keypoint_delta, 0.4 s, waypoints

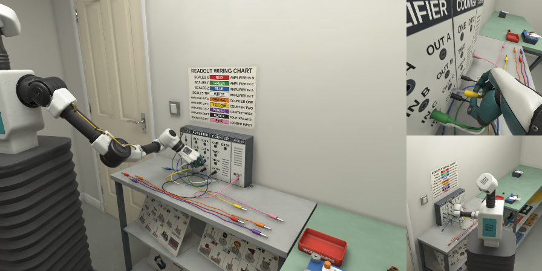R -35 511 1206, 29 88 37, 79 0 -61, 2, tips 17 34 106, 19 58 108, 7 45 63, -10 43 56, -22 42 51. Base. Camera 595, -1 28 96, 100 2 0

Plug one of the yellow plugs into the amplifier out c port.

R503502509509498496501498500t500503499i501496498m500500501r500500500l500500500 B500500500
